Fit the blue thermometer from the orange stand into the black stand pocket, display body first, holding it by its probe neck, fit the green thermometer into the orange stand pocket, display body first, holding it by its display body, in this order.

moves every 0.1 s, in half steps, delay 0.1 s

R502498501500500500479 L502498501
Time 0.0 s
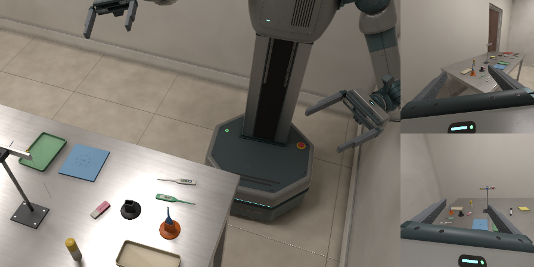C550 R430689513497507400404526505128e465730643 L585705430412507454453494588128e682761508

R512494479503498502500
R528486444511496504485
R545490410519496507500
R556500387523494509488
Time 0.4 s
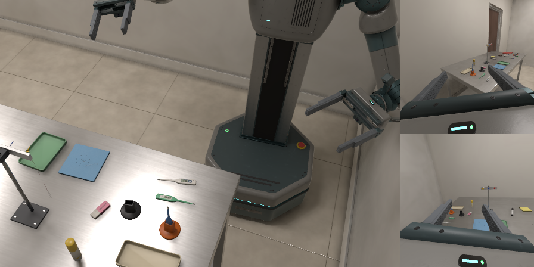C550 R432688508498511401403525504093e462728642 L585705430412507454453494588128e681761508

R559514377523494509500 L503500502
R561524374522494510490
R560532376522494510500
R562536377522494510490e393402381
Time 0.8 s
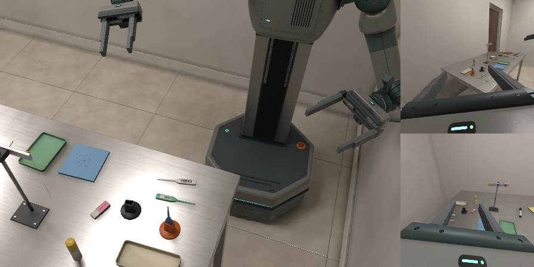C550 R441691488501523403402520504071e442714631 L585706429412507454453494588128e682761508

R560538380521496508500e400384377
R557540385521496508500e408360371
R552538394519496507492e422338372
R545536406517496507500e438312379
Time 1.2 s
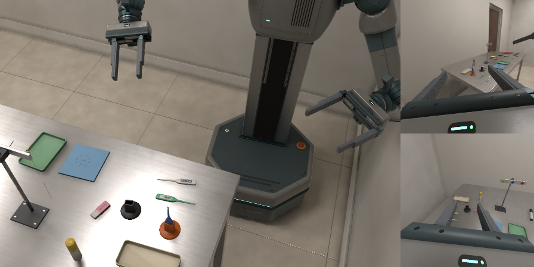C550 R451697467502535406401515503053e426697612 L585706430412507454453494588128e682761508

R536534417515498506500e457294378
R535534423513496505500
R542538416515496506500
R550546402517494507500 L502498501
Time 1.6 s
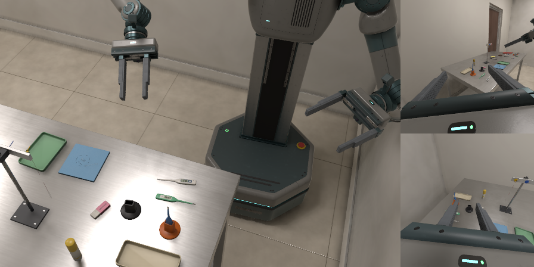C550 R456703453502543410401511503053e417666592 L585706430412507454453494588128e682761508

R557552390519494507497
R559556382519494507500
R559558382518494506500
R559560382518494506500 L502498504
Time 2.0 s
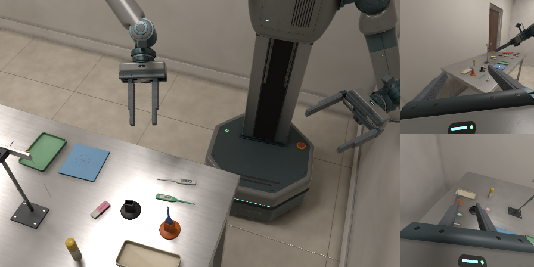C550 R465712435503552415400507500050e420644562 L585706429412507454453494588128e682761508

R555562384518496506500e570464323
R554562383517496507500e580472329
R550566386517496507500e590482337
R547568386517496507500e589502350
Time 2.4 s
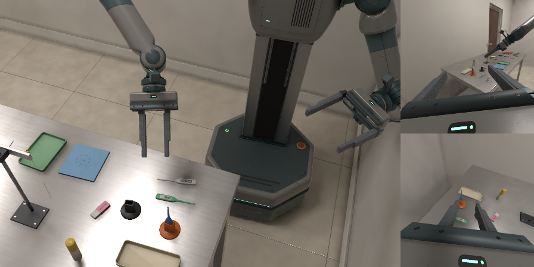C550 R474723415504561421400504498050e430637533 L585706430412507454453494588128e682761508

R543568393515496506500e583520368
R535562407511498504500e579522387
R522542439
R509520468503500502500
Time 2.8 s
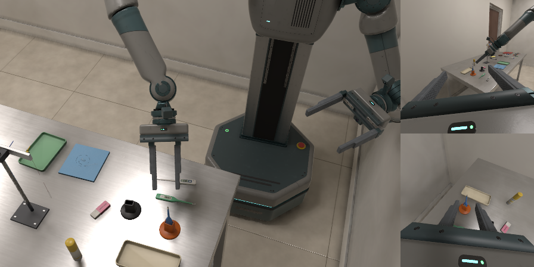C550 R481735398504568426400501496050e444638511 L585706429412507454453493588128e682761508

hold
R497496501
hold
hold
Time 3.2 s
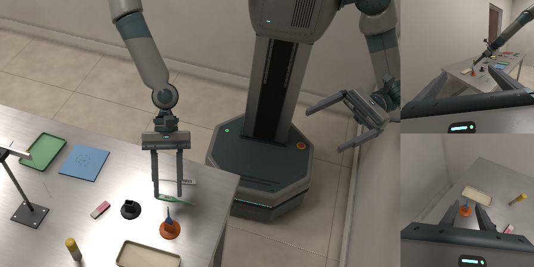C550 R481736396503568427400500496050e449639506 L586705430412507454453494588128e682761508

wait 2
R500496504
hold
R500496504
hold
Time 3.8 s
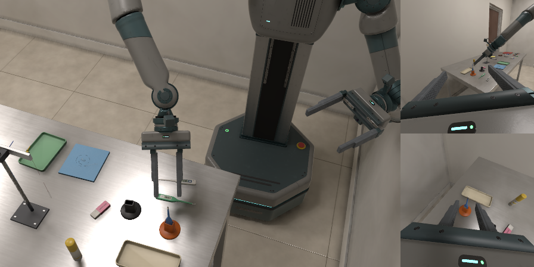C550 R481736396503568427400500496050e448639506 L586706429412507454453494588128e682761508

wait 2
R501496503 L501502503
Re504502498 L501506503e498508499
L501512503e498514499
Re504506500 L501518503e498520496
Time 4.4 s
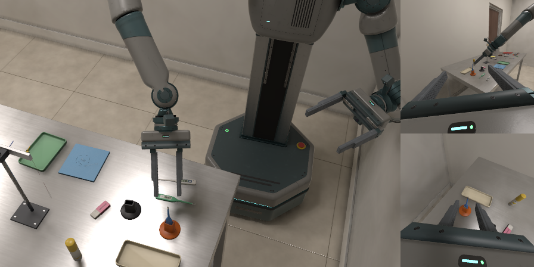C550 R481736396503568427400500496050e448638506 L585706430412507454453494588128e682761508

Re505508503 L502522501e498524496
Re504510505 L502526501e499530497
R499496502e506512506 L501532503e499534497
Re507514508 L501538503e499540497
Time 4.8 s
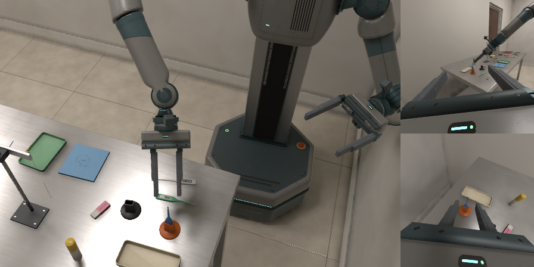C550 R481736396503568427400500496050e449639507 L586710429412507454453494588128e682765508

Re507514508 L501542503e499544497
Re508516509 L501546503e498548496
Re507518511 L499548502e498550496
Re507520511 L499552502e498552499
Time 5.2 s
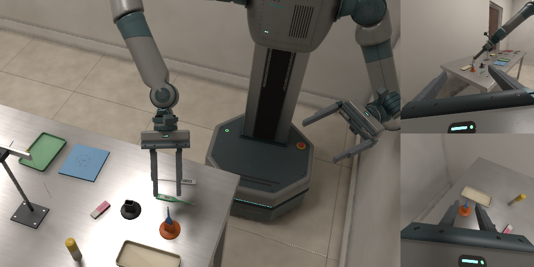C550 R481736396503568427400500496050e449642509 L586718430412507454453494588128e682772508

Re506522513 L499554502e497554501
Re506524513 L501556503e499554502
Re506526513 L501556503e499556502
Re506526513 L502558501e499556502
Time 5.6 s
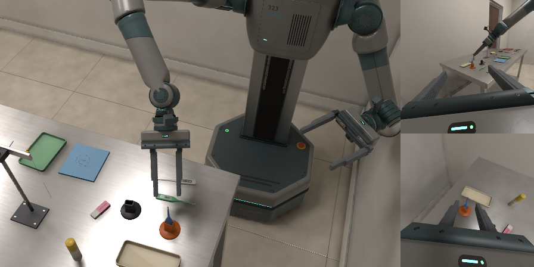C550 R481736396503568427400500496050e449645512 L585727430412507454453494588128e682781509

Re506526513 L502558501e499556502
Re509526512 L501558503e499556502
Re509526512 L501556503e500556500
Re509528512 L501554503e498556499
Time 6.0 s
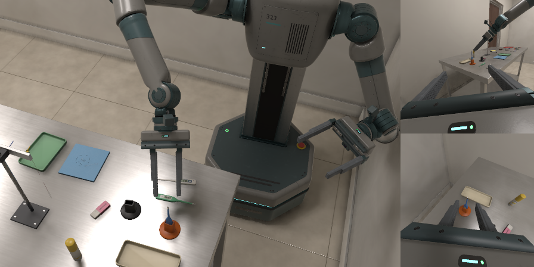C550 R481736396503568427400500496050e450649515 L586737430412507454453493588128e682790509

Re509528512 L501552503e498554496
Re509530512 L499548502e499554495
R501498503e509530512 L499546502e498552492
Re507532511 L500542500e499550490
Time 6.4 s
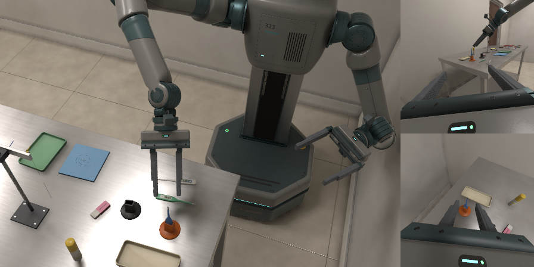C550 R481736396503568427400500496050e451654518 L586746430412507454453493588128e682799509

Re506532510 L502538501e499546490
Re505528507 L502532501e500540493
R502500504e504524505 L501528503e500532496
Re503520502 L501524503e498526499
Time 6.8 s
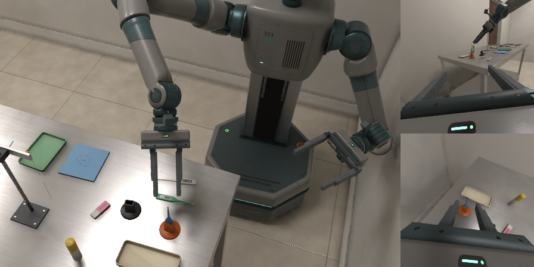C550 R481736396503568427400500496050e452658520 L586752429412507454453494588128e682807508

R502500501 L501518503e498520499
L501514503e498514499
hold
hold
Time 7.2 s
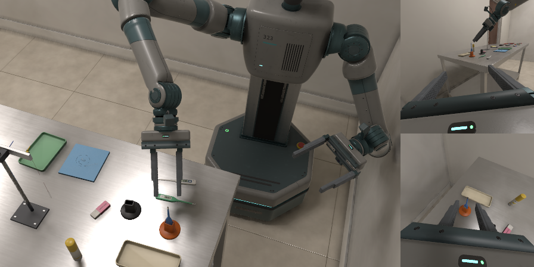C550 R481736396503568427400500496050e452661521 L586755430412507454453494588128e682811508

hold
R502516485493502500484e499520481
R503532467488504500478e494540466
R503544458487506499500e487562458
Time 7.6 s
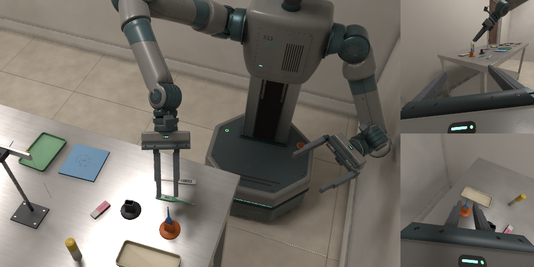C550 R481737394503567426400500496028e452661521 L586755430412507454453494588128e682811508

R502540457487506499500e481572461
R500534463487504499500e482568467
R501528470488504500500e488556470
R501524475491504499500
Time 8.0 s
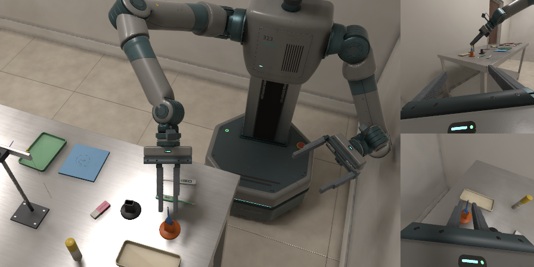C550 R482744387501562421400500499028e450671515 L586756430412507454453493588128e682811508

R501520478493502500500
hold
R501506494
hold
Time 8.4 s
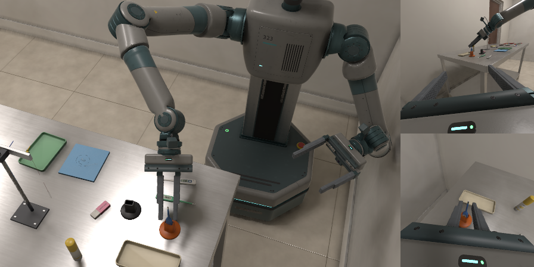C550 R482747384500559419400500500028e449677511 L586756430412507454453494588128e682811508

R502500501498500499472
hold
hold
hold
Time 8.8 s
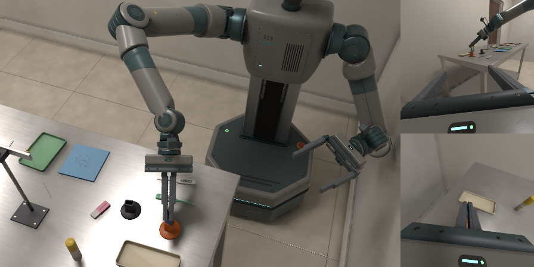C550 R482747384500559419400500500004e449678511 L586756430412507454453494588128e682811508

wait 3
R499484502
R499468502
R501444503
R497428505
R477420516500494500500
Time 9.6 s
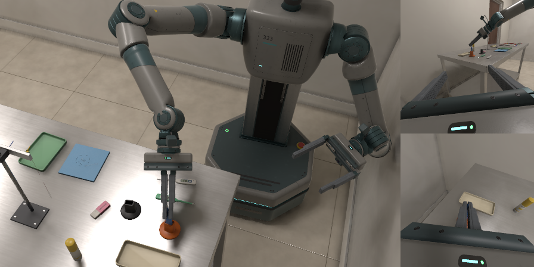C550 R482744383500559419400501500004e449675512 L586756430412507454453494588128e682811508

R450426531502486501500e481466553
R421448544500480500500e450496570 L499498502
R404470553500474500500e422540579
R395492557500474500500e407578580
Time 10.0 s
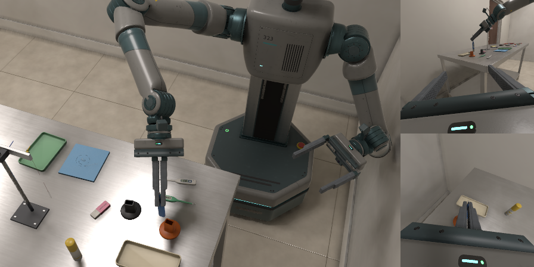C550 R475732387504559419400500494004e447669520 L586756430412507454453493588128e682811508

R394504559500472500500e410594575
R410514552500476500500e433578560
R433516540498482499500e457552542
R462512526497488501500e478528522
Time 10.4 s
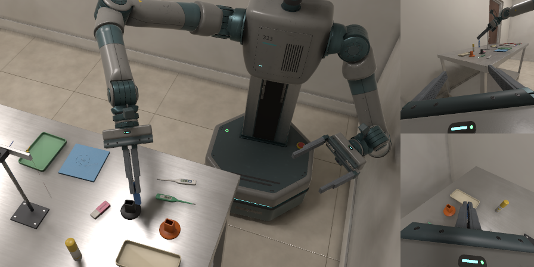C550 R458732396516559421402501480004e433681533 L585756430412507454453494588128e682811508

R480508514499494502500e492510509
R493504508e500502500
Re502500497
hold
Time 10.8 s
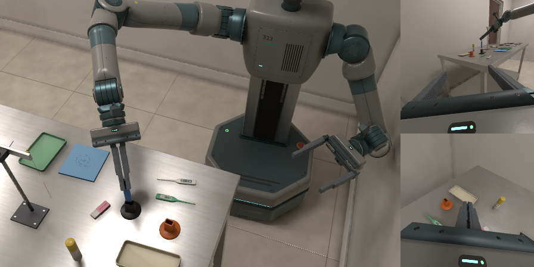C550 R453734399520559422403500475004e430684536 L585756430412507454453494588128e682811508

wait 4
R503498502
hold
hold
R503496502
hold
hold
R502502501
R501508498502500501500
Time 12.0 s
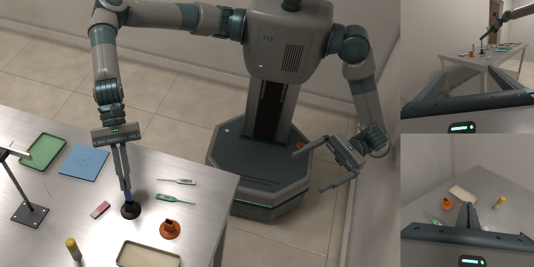C550 R453735399520559422403500475004e430684536 L585756430412507454453494588128e682811508

R501514498
R500516500
R502516501
R501514503
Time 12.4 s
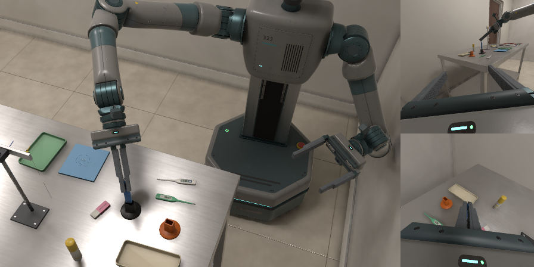C550 R453737399520560422403500475004e431684535 L585756430412507454453494588128e682811508

R501510503
hold
hold
R503498502
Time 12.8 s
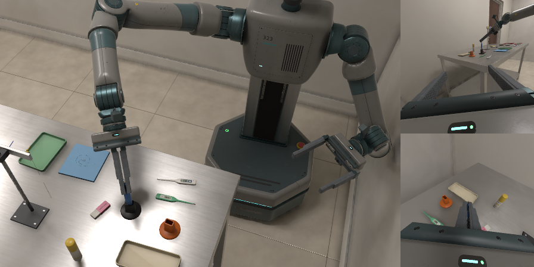C550 R453739399520560422403500475004e430685535 L585756430412507454453494588128e682811508

hold
hold
R502512501
R502526501e503502490
R502534501e504502489
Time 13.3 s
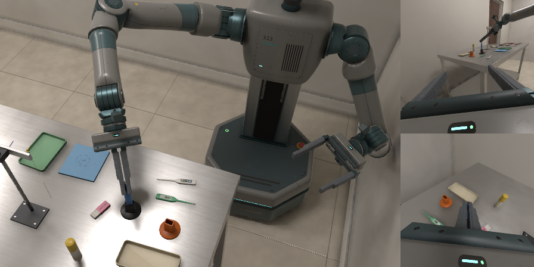C550 R453740399520560422403500475004e430685535 L585756430412507454453494588128e682811508

R502532501e504500489
R501526503e503504490
R501520503500500500524
R501514503
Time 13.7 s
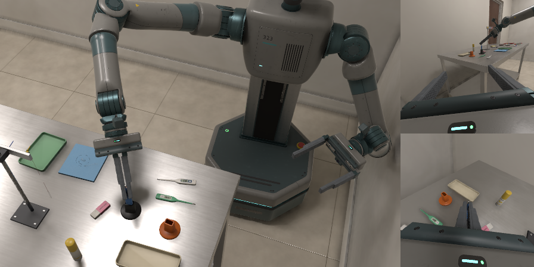C550 R453746399520559422403500475004e431685534 L585756430412507454453494588128e682811508

hold
hold
hold
hold
R498466515500500500523 L459488504496502500492
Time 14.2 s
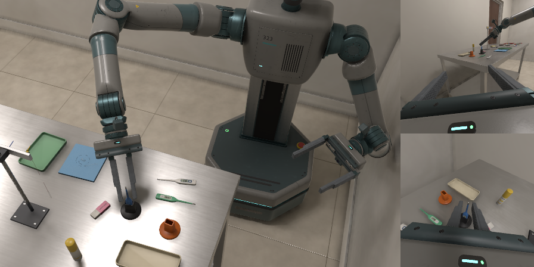C550 R453747399520560422403500475028e431686534 L585756430412507454453494588128e682811508

R494434531500500500535 L416478505492504498484
R484404551500498500500 L379470506489508496500
R476400569500494500514 L365466505485508494490
R460418590500490500500 L360466502483510493500
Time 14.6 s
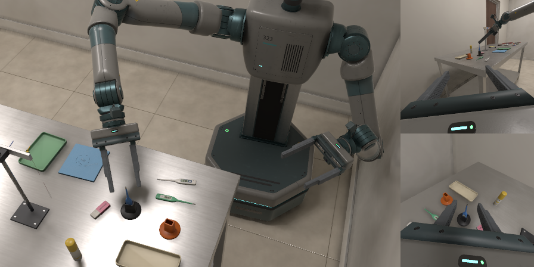C550 R451737404520560422403500475076e430683539 L572753430410506456456498590102e673812502

R449442609500486500500 L358466501483512490490
R439464622500486500500 L358466499480514486500
R438474619500486500500 L358468494478516485488
R456484588500490500500 L358470490479516481500
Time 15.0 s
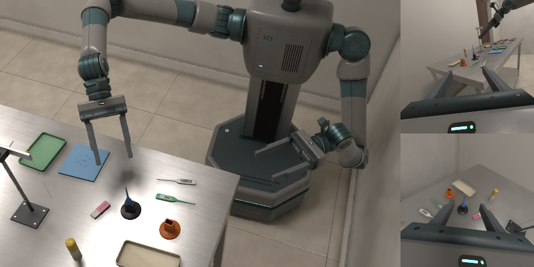C550 R442728421525559423405500469077e424686555 L548747429408507461462510592081e654810489

R478490550 L360474486480518479486
L361476480481518473500
L364482475483520469486
L366484471489522463500
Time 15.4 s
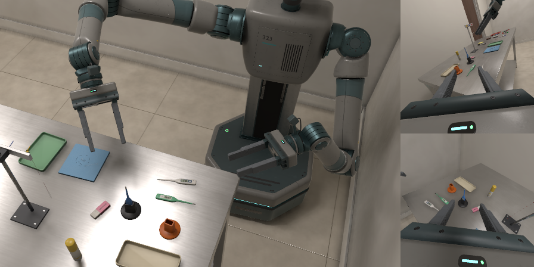C550 R438726429528559424406500465077e421691565 L525743427406515469474525593054e638800475

L373490468494522459500e402374409
Re499508495 L383496467502522457500e402366418
L397504466509522457500e404364431
L412510468516522456500e408364444
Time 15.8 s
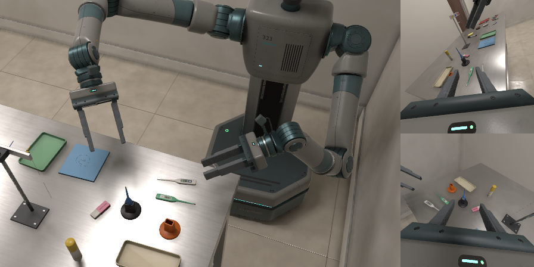C550 R438726429528559424406500465077e420691566 L503742421408535481492531595052e622781460

L426514469521522456500
L438520471526522459500
L447524472528520463500
L457532475529520466500
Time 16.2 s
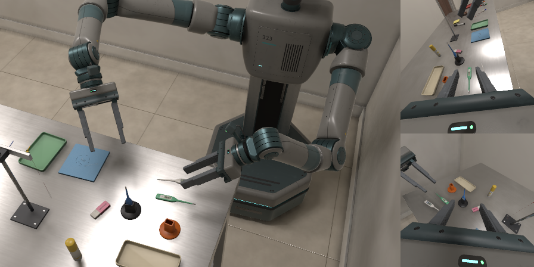C550 R438726429528559425406500465077e420692566 L490746416418558498511519597052e608759451

L464536479529518470500
L476532486522512478500
L488520493514506487500
L497510498
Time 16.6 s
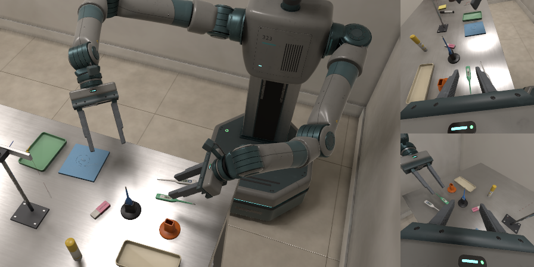C550 R438727429528559425406500465077e420692566 L484751413429569515522502597052e594741451

hold
L502500501500500500500
hold
hold
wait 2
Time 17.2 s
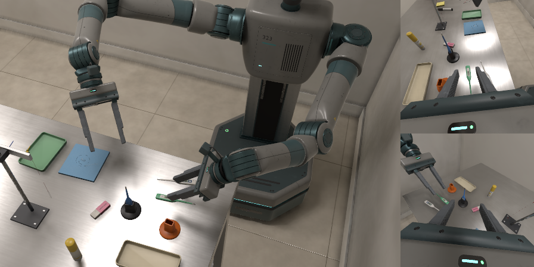C550 R438726429528559425406500465077e420692566 L483752412430570516523500597052e592738452

hold
L505496503
L507494504
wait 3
L496526502500500500486
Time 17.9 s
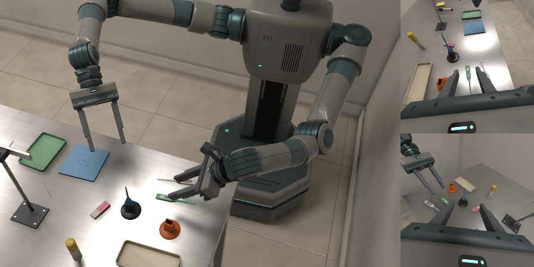C550 R438726429528559425406500465077e420692566 L484752412430570516523500597052e592738451

L491552504500500500485
L488566505
L490562506
L493550505
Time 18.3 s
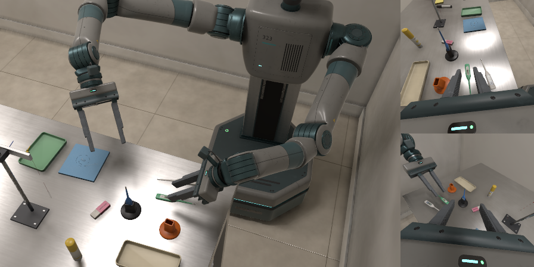C550 R438726429528559425406500465077e420692566 L483758413430570516523500597037e592741452

L495542504
L496524502
hold
hold
